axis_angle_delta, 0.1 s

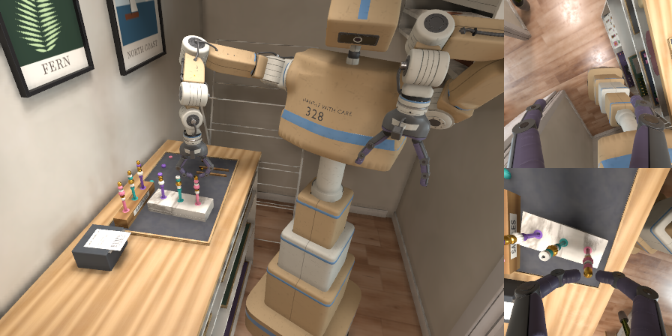R 384 -357 169, 0 0 -100, -61 79 1, 19, tips 0 -18 130, 0 18 131. L 334 237 418, 0 0 -100, 0 -100 0, 126, tips 0 75 146, 0 -74 147. Base. Camera 1030 307 806, -70 -46 -54, -57 82 4

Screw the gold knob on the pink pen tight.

right position: 0.0 0.0 0.1; rotation: -0.01 -0.01 1.00 26.0; gripper: 1.9; thumb: 0.0 0.0 0.0; index: 0.0 0.1 0.0
left position: 0.0 0.0 0.0; rotation: -0.53 0.84 0.09 0.1
base: 0.0 0.0 0.0
